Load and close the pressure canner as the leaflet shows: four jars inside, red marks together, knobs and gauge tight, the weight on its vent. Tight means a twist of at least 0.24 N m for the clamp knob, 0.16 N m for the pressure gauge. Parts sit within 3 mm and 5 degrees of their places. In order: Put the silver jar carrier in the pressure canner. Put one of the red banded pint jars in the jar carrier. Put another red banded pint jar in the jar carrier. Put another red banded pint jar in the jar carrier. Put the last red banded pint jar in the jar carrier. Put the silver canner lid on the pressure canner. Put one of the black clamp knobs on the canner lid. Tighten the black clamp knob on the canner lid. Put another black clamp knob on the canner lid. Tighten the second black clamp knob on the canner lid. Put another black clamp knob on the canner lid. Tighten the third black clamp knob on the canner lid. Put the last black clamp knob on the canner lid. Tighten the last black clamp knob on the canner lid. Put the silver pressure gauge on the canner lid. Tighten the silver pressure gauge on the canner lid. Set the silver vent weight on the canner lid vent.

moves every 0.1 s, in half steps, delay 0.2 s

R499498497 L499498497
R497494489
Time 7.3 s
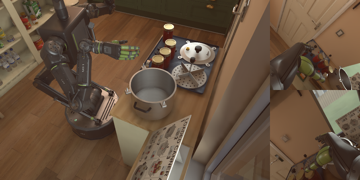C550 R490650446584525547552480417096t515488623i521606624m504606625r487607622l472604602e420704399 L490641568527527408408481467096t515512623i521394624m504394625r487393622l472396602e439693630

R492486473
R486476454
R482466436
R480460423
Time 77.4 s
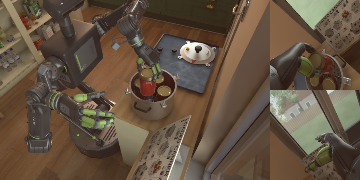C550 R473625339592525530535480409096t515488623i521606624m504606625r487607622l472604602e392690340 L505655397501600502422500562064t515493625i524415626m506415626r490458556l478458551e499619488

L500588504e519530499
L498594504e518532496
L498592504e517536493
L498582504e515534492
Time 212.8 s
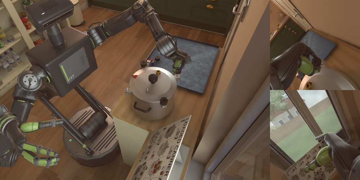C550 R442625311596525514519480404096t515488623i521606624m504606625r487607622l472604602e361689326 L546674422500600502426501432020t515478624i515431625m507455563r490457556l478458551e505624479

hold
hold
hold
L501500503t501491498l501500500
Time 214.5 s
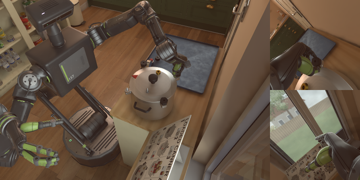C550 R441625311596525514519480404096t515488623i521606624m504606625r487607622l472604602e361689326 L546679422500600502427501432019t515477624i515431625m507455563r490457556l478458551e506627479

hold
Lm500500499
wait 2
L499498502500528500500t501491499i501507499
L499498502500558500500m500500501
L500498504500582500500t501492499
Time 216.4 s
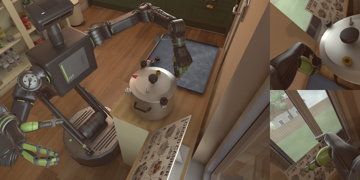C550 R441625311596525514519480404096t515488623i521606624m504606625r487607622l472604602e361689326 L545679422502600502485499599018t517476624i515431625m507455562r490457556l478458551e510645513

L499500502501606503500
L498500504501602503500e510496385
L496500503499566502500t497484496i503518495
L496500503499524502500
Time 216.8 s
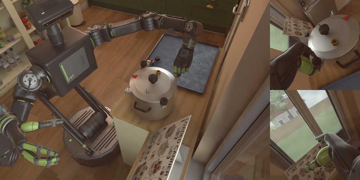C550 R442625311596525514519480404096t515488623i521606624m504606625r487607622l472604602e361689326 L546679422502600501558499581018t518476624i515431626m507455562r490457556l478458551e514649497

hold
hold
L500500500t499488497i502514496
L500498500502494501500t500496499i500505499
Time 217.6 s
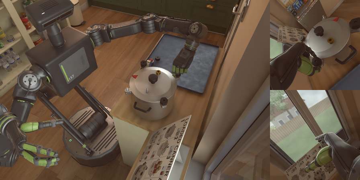C550 R442625311596525514519480404096t515488623i521606624m504606625r487607622l472604602e361689326 L545679422501600500562499578021t516478624i515430626m507455562r490457556l478458551e515649490

L497498501498400499500t499503500m500501506r500502506l500501503
L497496501497400501500i499499500m500500506r500502506l500502506
L498496499498404499500m499500506r500500502e481476544
L498496499498408499500i500501500m499500505r500500502l500500503
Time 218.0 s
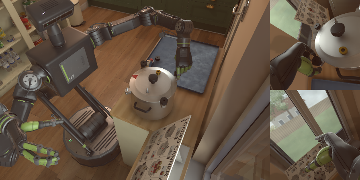C550 R442625312596525514520480404096t515488623i521606624m504606625r487607622l472604602e361689326 L546679422501600502498498600027t516482624i515424626m507456567r490459560l478460554e512648508

L497496501498408499500m500501504r500500502l501500502
L499498502500406500500m500500502
L499498502500402500500r500500502e498460465
L498498499500400500500m500500501r500500502l500500501
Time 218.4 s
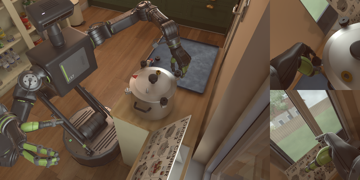C550 R442625311596525514519480404096t515488623i521606624m504606625r487607622l472604602e361689326 L545679422501600502434499575027t515482624i515424626m506457573r490459563l479461558e509643514

L497496501500400500500
L499496502500398500500e501460419
L499496502501398498500
L498498504503398499500
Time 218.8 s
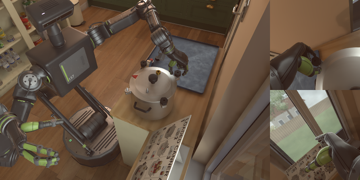C550 R442625311596525514519480404096t515488623i521606624m504606625r487607622l472604602e361689326 L546679422500600501401500511027t515482624i515424626m506457574r490459565l479461559e509635504

L498502504504398502500e494484399
L496500503504400502500e484480400
L496498503502428501500
L496496503500468500500
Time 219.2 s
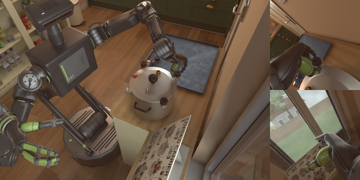C550 R442625311596525514519480404096t515488623i521606624m504606625r487607622l472604602e361689326 L546680422500600502420501440027t515482624i515424626m506457574r490459565l479461559e508629485

hold
hold
L501500503t500497500i500503500
L501500503t500488500i500513500
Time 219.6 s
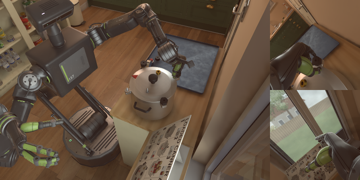C550 R442625311596525514519480404096t515488623i521606624m504606625r487607622l472604602e361689326 L545679422499600502436501423027t515482624i515424626m506457574r490459565l479461559e507628476

L501500503500502500500t500488500
L498500504500506500500t500495500i500503500
L498500504500528500500t501495498i501506497m500500499l500500499
L499500502500552500500t501489497i502513496m500500497r500500497l500500497
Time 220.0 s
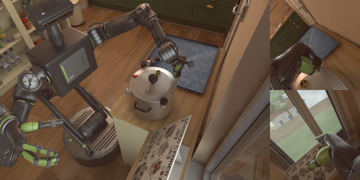C550 R442625311596525514519480404096t515488623i521606624m504606625r487607622l472604602e361689326 L546679422499600502435501424018t515477625i515430627m506457574r490459565l479461559e507628476

L501498503499576502500t500485496i502518495l501500497e502494567
L501496503499592502500m500500497r500500497
L499498502500598500500t500484496i503518495m500500497r500500497l501499498
L499498502497600501500t500483496m500500497l501499498e502524592
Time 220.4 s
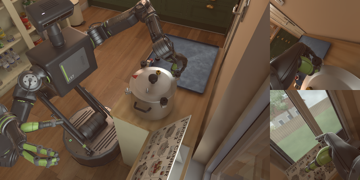C550 R442625311596525514520480404096t515488623i521606624m504606625r487607622l472604602e361689326 L546680423499600503409501459017t516476624i515431625m506457572r490459563l479461557e507628486

L499498502497602501500m500500497r500500497l500500498
L499498502499600502500m500500497r500500497l500500498
L500498500500598500500
L498498499500596500500m500500497r500499497l500499498e499538543
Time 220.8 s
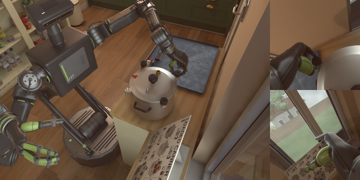C550 R442625312596525514520480404096t515488623i521606624m504606625r487607622l472604602e361689326 L546680423500600503406499533017t516475624i515431625m506457568r490459560l479460554e508633505

L497498501497594501500
L499498502499592502500
L499498502500592500500m500499498r499499499l500499499
L496498503500594500500
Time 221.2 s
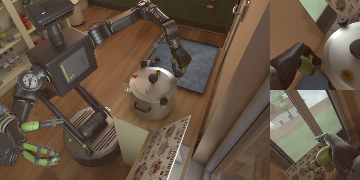C550 R442625312596525514520480404096t515488623i521606624m504606625r487607622l472604602e361689326 L546680422500600502450498587017t515476624i515431625m506457565r490459557l479459552e508641514

L496498503500598500500
L496498503500602500500
L498498504499602502500
L498498504499600502500
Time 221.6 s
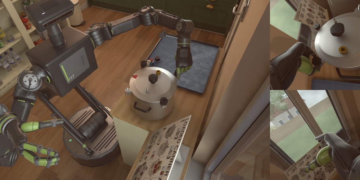C550 R442625311596525514519480404096t515488623i521606624m504606625r487607622l472604602e361689326 L546680422501600502519498598017t516476624i515431625m506456563r490458556l478458551e512647508

L496498503499576502500e501492410
L496498503500536500500
hold
hold
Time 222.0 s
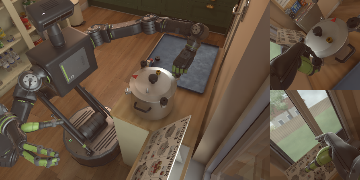C550 R442625311596525514519481404096t515488623i521606624m504606625r487607622l472604602e361689326 L546680422499600500573500569018t515476624i515431625m506456563r490458556l478458551e515648488

Lt501484496i502516496m500499500r500499499
L498496504t501492498i501508498r500499500
L498496504501494498500t501500500i500499500m500501500r500501500
L499496502499472497500t500502500i500498500m500501500r500501500
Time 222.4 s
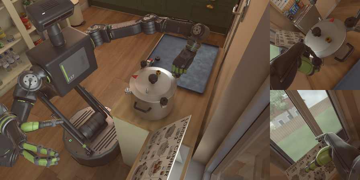C550 R442625311596525514519480404096t515488623i521606624m504606625r487607622l472604602e361689326 L546680422500600500574500568018t515476624i515431625m506455563r490458556l478458551e514648487

L499496502499446497500t500504500i500496500
L498498504500422500500t500505500i500494500m500500503r500501502l500501502
L501498503500406500500t501505500i500496500m500500506r500501506l501502503e484494592
L501498503498402499500t501502500m500502507l501502506
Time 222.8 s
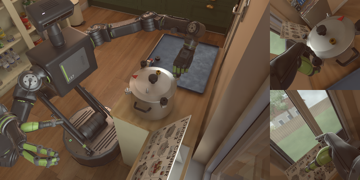C550 R442625311596525514520480404096t515488623i521606624m504606625r487607622l472604602e361689326 L545679422501600501552499585023t514480625i515428625m506456563r490458556l478458551e514648494

L497498501498402499500m500501507e477478567
L498498499498406499500m500500505r500500502l500500503
L498496499498408499500r500500502l500500502
L498498499498408499500m500499502r500500502l500500502
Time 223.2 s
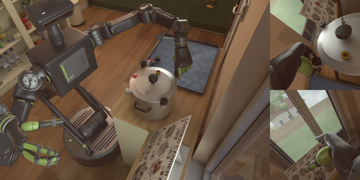C550 R442625312596525514520480404096t515488623i521606624m504606625r487607622l472604602e361689326 L545680422501600502483498598027t515483624i515425625m506457572r490459562l479461557e511645511

L500498500498408499500r500500502e492464489
L499498502500406500500r500500502
L497496501500402500500
L497496501500400500500e500458432
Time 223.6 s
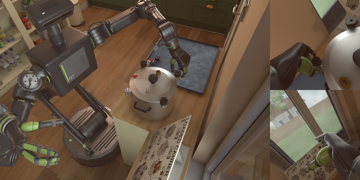C550 R442625311596525514519480404096t515488623i521606624m504606625r487607622l472604602e361689326 L546680422500600502424499565027t515483624i515425625m506456574r490460565l478461559e508639514

L499498502500400500500
L499498502503398499500
L497498501503398499500e497472401
L496498503502398501500
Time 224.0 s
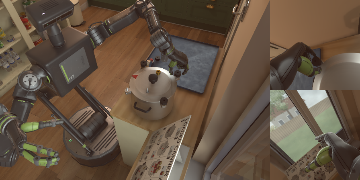C550 R442625311596525514519480404096t515488623i521606624m504606625r487607622l472604602e361689326 L546680422500600501400500497027t515483624i515425625m506456574r490460566l478460559e508631501

L498500504502398501500
L498502504502420501500
L496500503502460501500e494502460
hold
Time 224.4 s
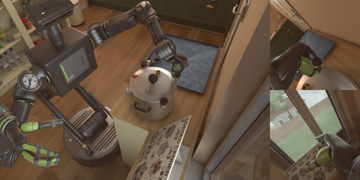C550 R442625311596525514519480404096t515488623i521606624m504606625r487607622l472604602e361689326 L546680422500600502428502430027t515483624i515425625m506456574r490460566l478460559e507628481

hold
hold
Lt500488500i500511500
L501500503
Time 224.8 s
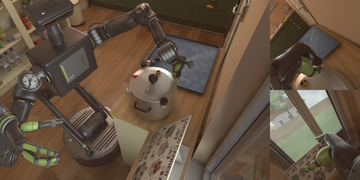C550 R442625311596525514519480404096t515488623i521606624m504606625r487607622l472604602e361689326 L545679423500600503436502423027t515483624i515425625m506456574r490460566l478460559e507628476

L500500504500502500500t499488500i500511500
L500500504500506500500t500497499i501504499
L500500504500528500500t501491497i502510497m500500497r500500498l501500498
L501500503499552502500t502484495i503516495r500500497
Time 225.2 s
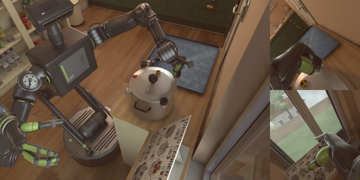C550 R442625311596525514519480404096t515488623i521606624m504606625r487607622l472604602e361689326 L546679423500600503435502424018t515476625i514430626m507456574r490460566l478460559e507628476

L499498502499576502500t501484495m500500497l501500497
L499498502497592501500t501482495i502518495m500500497r500500497e503502586
L500498500497600501500m500500497r500500497l500500498
L500498500499602502500m500500497l500500498
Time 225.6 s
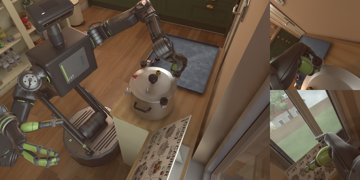C550 R442625311596525514520480404096t515488623i521606624m504606625r487607622l472604602e361689326 L545680423499600503409501459017t516476624i515431625m507456571r490460563l479460557e508628486

L500498500499600502500m500500497r500500497l500500498e500534584
L499498502497600501500
L497498501498598499500m500500497r500499497l500499498
L497498501500596500500e499536543
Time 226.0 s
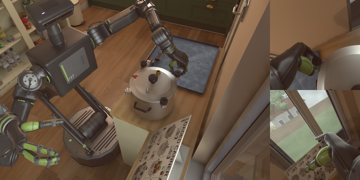C550 R442625312596525514520480404096t515488623i521606624m504606625r487607622l472604602e361689326 L546680423500600503403499524018t515476624i514431625m507456567r490460560l479460554e508633505

L497498501499594502500m500500497l500499498
L497498501499592502500
L497498501500592500500m500499498r500499499l500499499
L496498503500596500500
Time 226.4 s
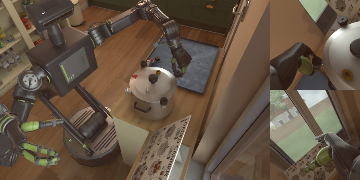C550 R442625312596525514520480404096t515488623i521606624m504606625r487607622l472604602e361689326 L546680422500600502450498587017t515476624i514431625m507456564r490459557l478459552e508641514

L496498503500598500500
L496498503500600500500r499499499
L496498503500600500500t500485497i503515496
L496500503501600503500t500487498i502514497
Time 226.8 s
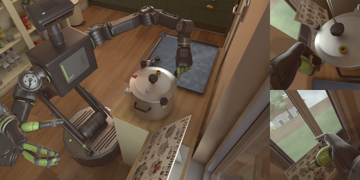C550 R442625311596525514519480404096t515488623i521606624m504606625r487607622l472604602e361689326 L546680422501600501520499598018t515475624i514431625m507455562r490458556l478458551e512647508

L495498504501576503500t500493499i502509499e503492406
L495498504500534500500m500500501
L497498505501508498500t501489498i502510498
Lt502487497i502511497r500499500
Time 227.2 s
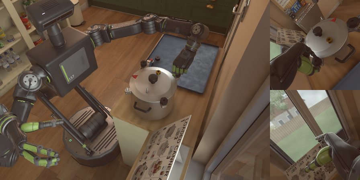C550 R442625311596525514519481404096t515488623i521606624m504606625r487607622l472604602e361689326 L546679422499600500572500569019t514477625i515431626m507455562r490458556l478458551e515648488

Lt502486497i502513497
Lt501493499i501506499
L498498504t500501500i500500501r500501500
L499498502501482498500t500503500i500498500
L501498503501456498500t500505500i500496500
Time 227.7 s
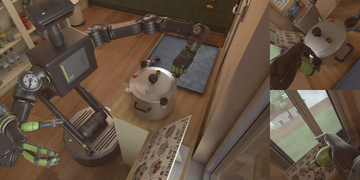C550 R442625311596525514519480404096t515488623i521606624m504606625r487607622l472604602e361689326 L545679422500600500573500568019t514477625i515430626m507455563r490457556l478458551e514647487

L501498503499428497500t501506500i500493499m500501503r500501502l500501502
L501498503499404497500t501503500m500501507r500503503l501502503e486496602
L499498502498396499500t501501500i500498500m500502507r500501506l501502506
L497496501498398499500t501499500m500500506e476476573
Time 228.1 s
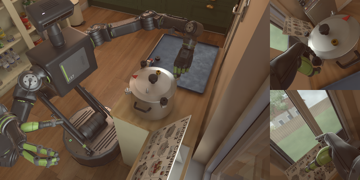C550 R442625311596525514520480404096t515488623i521606624m504606625r487607622l472604602e361689326 L546680422501600501550499587026t513482625i515426626m507455564r490458557l478459552e514648497

L498496499498404499500i500501500m499500504r500501503l500500503
L498496499498406499500r500500502l500500502e479464530
L498498499498408499500m500500502r500500502
L497498501498408499500r500500502
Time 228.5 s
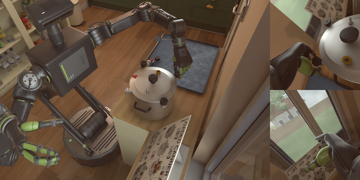C550 R442625312596525514520480404096t515488623i521606624m504606625r487607622l472604602e361689326 L545680422501600502468498595027t515482625i515424626m506456573r490460563l478461557e510644513

L497498501498408499500r500500502l501500501
L500498500500404500500e496454452
L500496500500396500500
L499496502500390500500
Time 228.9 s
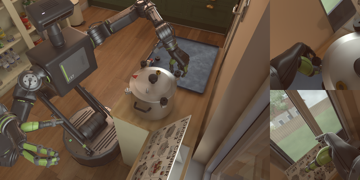C550 R442625311596525514519480404096t515488623i521606624m504606625r487607622l472604602e361689326 L545680422500600502415500553027t515482625i515424625m506457574r490460565l479461559e507636512

L499496502500390500500e497462401
L496498503502388501500
L496498503503388499500e489478387
L496502503504414502500
